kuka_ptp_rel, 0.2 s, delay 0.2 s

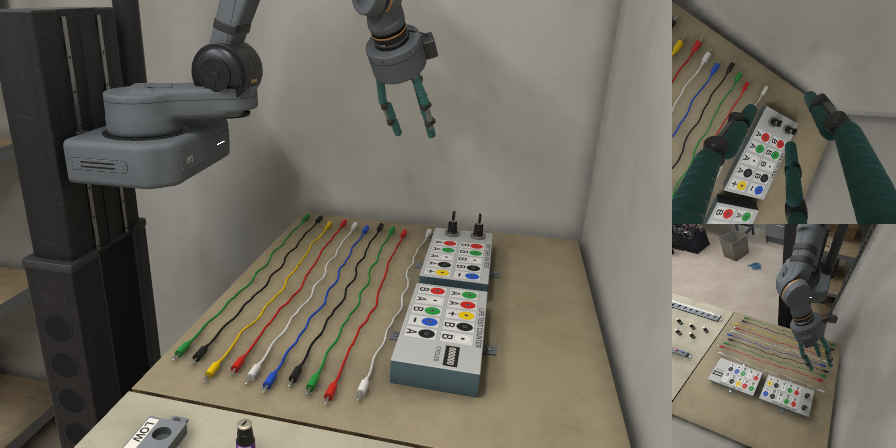R joints -29 30 10 124 34 51 -34, 537 220 1098, 21 51 -84, 20 81 55, 68. Torso joints 826. Base. Camera 670 -971 1340, -23 90 -36, 97 25 1

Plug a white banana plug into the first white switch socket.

PTP_REL {A1 -6.76, A2 12.23, A3 9.97, A4 3.79, A5 12.93, A6 9.92, A7 -22.91}
GRIP(24.0)
SET_torso({t1 -0.9})
